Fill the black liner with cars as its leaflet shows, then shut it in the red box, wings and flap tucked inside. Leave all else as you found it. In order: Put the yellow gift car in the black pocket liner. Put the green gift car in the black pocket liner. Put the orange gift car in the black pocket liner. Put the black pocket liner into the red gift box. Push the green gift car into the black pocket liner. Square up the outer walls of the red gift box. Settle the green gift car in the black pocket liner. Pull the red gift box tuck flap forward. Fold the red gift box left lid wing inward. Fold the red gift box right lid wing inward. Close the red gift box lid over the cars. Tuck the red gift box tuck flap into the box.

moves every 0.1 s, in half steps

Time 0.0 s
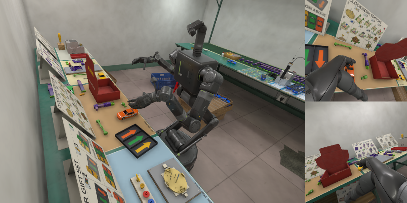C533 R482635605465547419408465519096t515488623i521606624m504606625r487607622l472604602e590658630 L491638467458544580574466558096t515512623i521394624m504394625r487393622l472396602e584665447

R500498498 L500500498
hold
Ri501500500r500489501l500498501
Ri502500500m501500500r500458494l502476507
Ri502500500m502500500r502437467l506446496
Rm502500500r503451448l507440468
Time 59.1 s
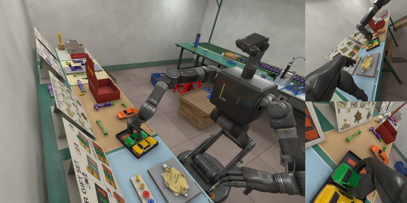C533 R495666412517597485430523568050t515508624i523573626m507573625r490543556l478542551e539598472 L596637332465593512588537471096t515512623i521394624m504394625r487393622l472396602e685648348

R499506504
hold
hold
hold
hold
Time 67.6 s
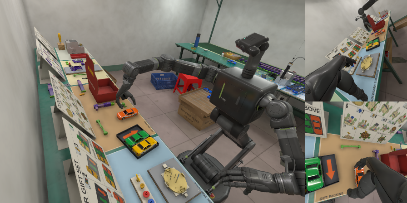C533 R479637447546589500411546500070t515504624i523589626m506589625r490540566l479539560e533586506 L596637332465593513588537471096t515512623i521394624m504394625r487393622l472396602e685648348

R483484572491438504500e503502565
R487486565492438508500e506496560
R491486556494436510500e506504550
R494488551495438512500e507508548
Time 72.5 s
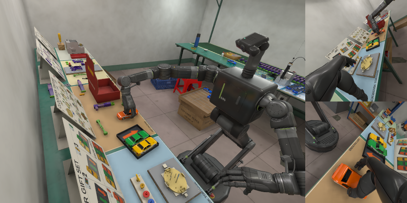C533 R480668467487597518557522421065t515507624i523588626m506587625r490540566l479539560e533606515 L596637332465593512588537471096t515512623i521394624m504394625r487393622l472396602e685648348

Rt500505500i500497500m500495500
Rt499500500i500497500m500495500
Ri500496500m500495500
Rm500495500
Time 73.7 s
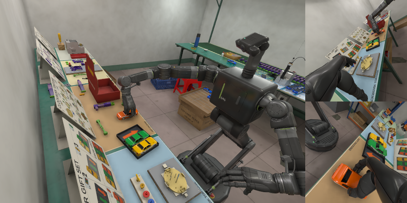C533 R480668467487597518557522421053t515506624i524574626m506576626r490540566l479539560e533606516 L596637332465593512588537471096t515512623i521394624m504394625r487393622l472396602e685648348

Rt501514500i499494499m500493499r500500498l500501498
R500496502t502522498i499491498m500490497r500500497l501500497
R500490502t502524497i499489498m499490497r500500497l501501497
R502482501t502524497i499487498m499489497r500500497l501501497
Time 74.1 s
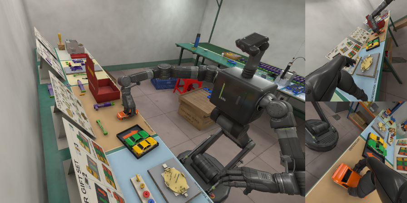C533 R480668467487597518557522421050t515509624i524574625m506574625r490540563l479539556e533606516 L596637332465593512588537471096t515512623i521394624m504394625r487393622l472396602e685648348

R502472501m499488497r500500497
R502466501r500500497l500500498
R502448501t501524497r500500497l500500498
R502432500500502500500
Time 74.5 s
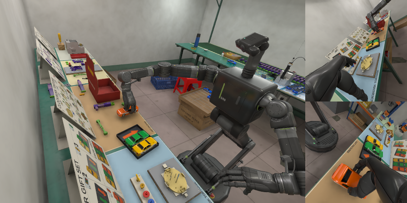C533 R480659467487597518557522421049t515509624i524573626m506573625r490540559l479540554e533603517 L596637332465593512588537471096t515512623i521394624m504394625r487393622l472396602e685648348

R501428496500506500500r500501498l500501498e499464502
R502436493500514500500
R504454483500532500500
R506474474500548500500r499501499l500501499
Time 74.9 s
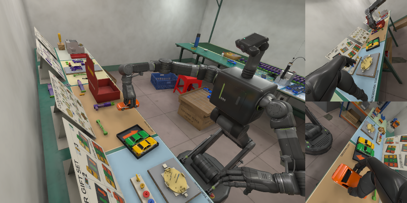C533 R480648464490597520543522412049t515509624i524573626m506573625r490541558l479541552e533597519 L596637332465593512588537471096t515512623i521394624m504394625r487393622l472396602e685648348

R505490470500556500500
R506494466500562500500
R506498464500566500500r500501499e504490516
R506498464500566500500e506486515
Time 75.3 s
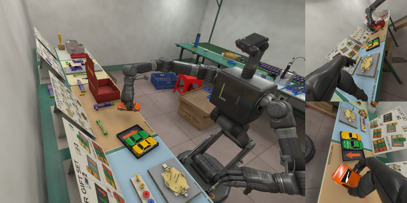C533 R482647457500597523499523403049t514509624i524573626m506573625r490542556l478542551e534596523 L596637332465593512588537471096t515512623i521394624m504394625r487393622l472396602e685648348

R508498465498566500500e503488512
R508498465500566500500e500490502
R506496466500566500500e499488494
R506498466500566500500e500486492
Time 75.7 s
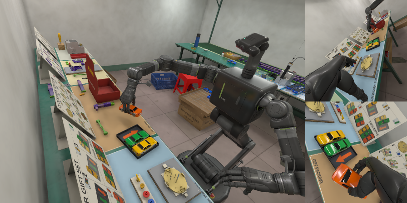C533 R483648449511597520453523415049t514509624i524573626m506573626r490542556l478542551e534593523 L596637332465593512588537471096t515512623i521394624m504394625r487393622l472396602e685648348

R506498466499566502500e496484483
R508498465499566502500e497482478
R508498465500566500500
R508498465500566500500
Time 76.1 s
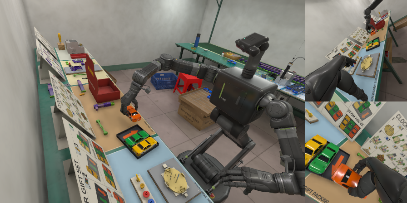C533 R485648441519597513419522446049t514509624i524573626m506573626r490542556l478542551e533590519 L596637332465593512588537471096t515512623i521394624m504394625r487393622l472396602e685648348

R508498465500566500500
R507498468500566500500
R507498468500566500500e499486445
R508498467500566500500
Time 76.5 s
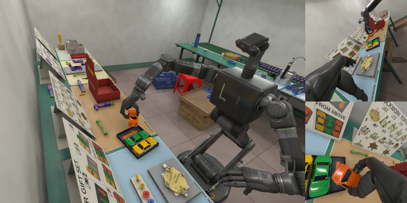C533 R486648433522597502403522491049t514509624i524573626m506573626r490542556l478542551e532588508 L596637332465593512588537471096t515512623i521394624m504394625r487393622l472396602e685648348

R508496467500566500500
R509500469500566500500
R508498467500566500500
R508498467500564500500e511502425
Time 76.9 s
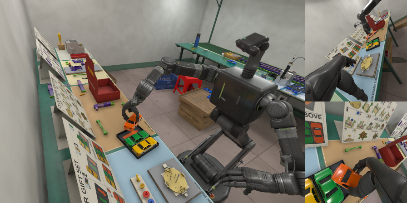C533 R488648425521597491410523538049t514509624i524573626m506573626r490542556l478542551e533588494 L596637332465593512588537471096t515512623i521394624m504394625r487393622l472396602e685648348

R509498469500562500500e515502426
R510498473500558500500e518502430
R507498480500544500500e517504444
R505498488500528500500e511508462
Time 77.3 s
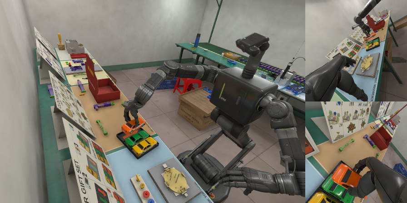C533 R489649419516597485430522568049t514509624i524573626m506573626r490542556l478542551e537588480 L596637332465593512588537471096t515512623i521394624m504394625r487393622l472396602e685648348

R501498496500514500500
hold
hold
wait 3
R501496504
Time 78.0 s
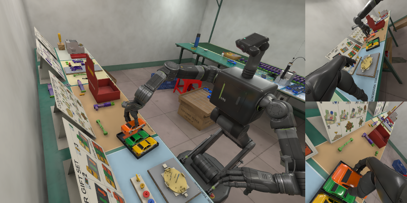C533 R489649419516597484433522571049t514509624i524573626m506573626r490542556l478542551e537589478 L596637332465593512588537471096t515512623i521394624m504394625r487393622l472396602e685648348

hold
hold
R501498504
hold
R501498504500500502500
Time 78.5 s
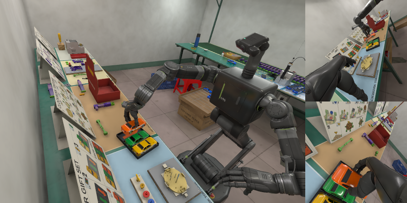C533 R489649419515598484433522571049t514509624i524573626m506573626r490542556l478542551e537589478 L596637332465593513588537471096t515512623i521394624m504394625r487393622l472396602e685648348

R496502509502500508500
R490510517505500513500
R487524522510500522500
R489536521511502528500
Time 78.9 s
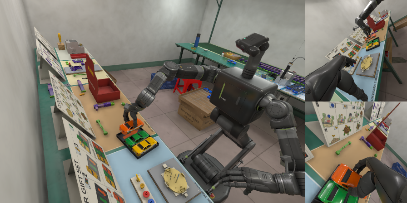C533 R486653422503599489431510572049t514509624i524573626m506573626r490542556l478542551e537590480 L596637332465593512588537471096t515512623i521394624m504394625r487393622l472396602e685648348

R495542514510502522500
R499540506505500513500
R502530501501500506500
R503520503
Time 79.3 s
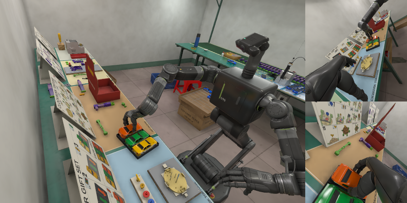C533 R486661423494600493431501572049t514509624i524573626m506573626r490542556l478542551e536594479 L596637332465593513588537471096t515512623i521394624m504394625r487393622l472396602e685648348

R506508507500500502500
R508502508502500500500
R502502501508500492500
R497508495513500487500
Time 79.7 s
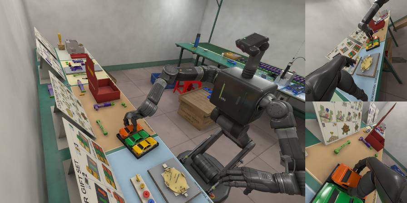C533 R486663423497600497431500572049t514509624i524573626m506573626r490542556l478542551e537595478 L596637332465593512588537471096t515512623i521394624m504394625r487393622l472396602e685648348

R500508492510500489500
R505502495502500493500
R500502502491500488500
R494506510481500482500e491500523
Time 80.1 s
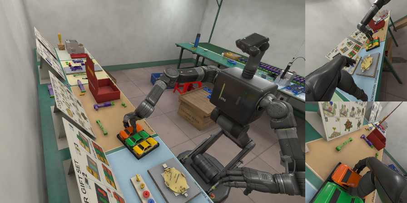C533 R486665422506600496431507572049t514509624i524573626m506574626r490542556l478542551e538597474 L596637332465593513588537471096t515512623i521394624m504394625r487393622l472396602e685648348

R491510514477500481500e487500530
R493510512481500482500
R496510507487500489500
R499506504495500495500
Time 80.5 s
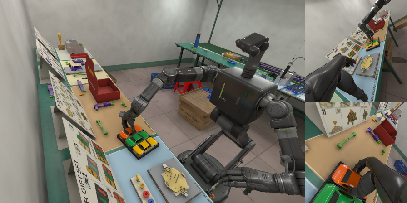C533 R485667424516597484433523571049t514509624i524573626m506573626r490542556l478542551e536598479 L596637332465593512588537471096t515512623i521394624m504394625r487393622l472396602e685648348

hold
hold
hold
Rt502518498i498491498m500491497
Rt501506500i499497499m500497499
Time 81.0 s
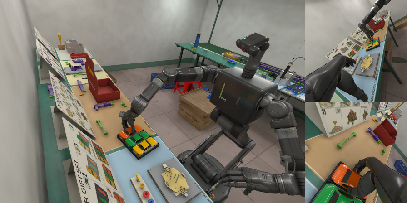C533 R485667424516597484433523571049t514509624i524573626m506573626r490542556l478542551e536598479 L596637332465593513588537471096t515512623i521394624m504394625r487393622l472396602e685648348

R499500504t500499500i500501500m500501500
Ri500502500m500502500
R501500504t500499500i500503500m500502500
Rt500499500i500503500m500503500
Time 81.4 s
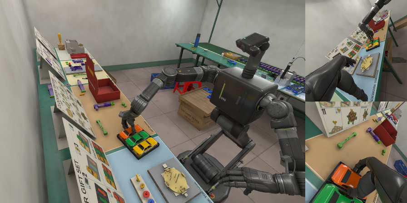C533 R485667424517597484433523570054t514506624i524575625m506574625r490542556l478542551e536599479 L596637332465593513588537471096t515512623i521394624m504394625r487393622l472396602e685648348

Rt500496500i500507500m500508500r500499501l500499501
Rt500492500i500514500m500518500r500497503l500500503
Rt500494500i500512500m500518500r500499506l501498505
Rt501499500i500506500m500507500r500499505l500499503
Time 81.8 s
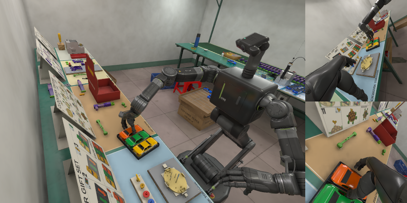C533 R485668424517597484433523571074t514500625i524588626m506590625r490540560l478541554e536599479 L596637332465593513588537471096t515512623i521394624m504394625r487393622l472396602e685648348

Rt501502500m500499500l501498504
R500496502r500500502
R497496505t500503500r500500502l501499503 L500498502500498500500
R497488505t500503500r500500502 L500496502503492495500
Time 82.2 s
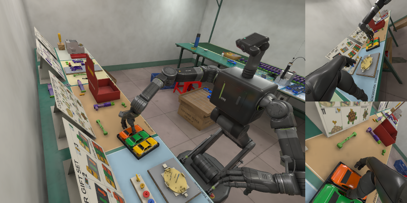C533 R485667424517597484433523571072t515502624i524589626m506589625r490540563l479539558e536599479 L596637332465593512588537471096t515512623i521394624m504394625r487393622l472396602e685648348

R499480504r500500502 L500494500506484490500
R501472504 L500490498510472483500
R501466504 L499488496513460476500
R502452501 L499486494516452471500
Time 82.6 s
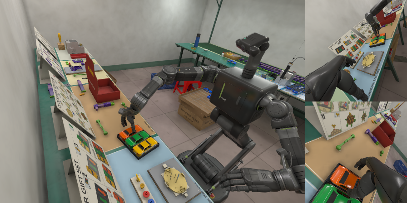C533 R485662424517597484433523571070t515504624i524589626m506589625r490540565l479539559e536596480 L596636331474596513596527493096t515512623i521394624m504394625r487393622l472396602e686644346

R504436499 L498486492517448469500
R512428491496500499500 L500484490519446469500
R528434481493498498500 L500486492517448469500e471466474
R552448459486498495500e503468503 L500486492517448469500
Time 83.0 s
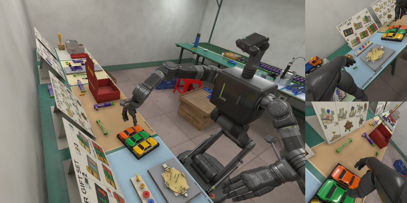C533 R488649422517597482433525570070t515504624i524589626m506589625r490540566l479539559e536590482 L597634328490598519595503532096t515512623i521394624m504394625r487393622l472396602e683636340

R574460439480496493500 L498486492519448469500
R591470424475496490500 L500486492520448471500e471450474
R598476419472496488500 L500488492518448473500e485436471
R603476415472494488500 L503488489521448478500e496432474
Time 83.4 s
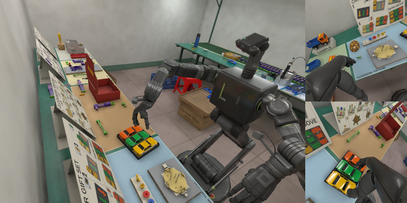C533 R506642405524591466433541562070t515504624i524589626m506589625r490540566l479539559e536586481 L597632326502595532573477564096t515512623i521394624m504394625r487393622l472396602e677626335

R601476418473494490500 L503488489528448487500e508444482
R601476418473496490500 L505488488530448497500e522454489
R601480416470496489500 L508490490532448505500e528476495
R599478416470496489500 L508490490533448510500e527494502
